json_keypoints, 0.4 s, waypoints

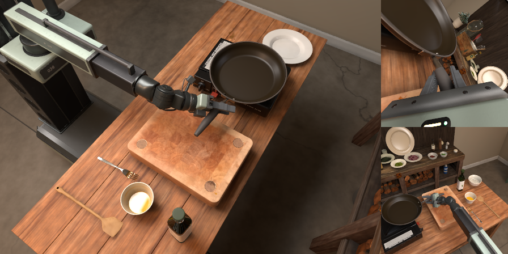R 925 137 154, 74 55 -39, 52 -9 85, 33. Camera 1120 -429 1005, -28 43 -86, 84 55 0
{"arm": {"points": [836.3, 70.9, 200.6, 911.3, 138.9, 131.0, 938.6, 134.4, 176.1]}}

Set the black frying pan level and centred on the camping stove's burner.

{"arm": {"points": [841.6, 124.7, 203.0, 923.5, 195.4, 150.1, 933.9, 193.2, 167.0]}}
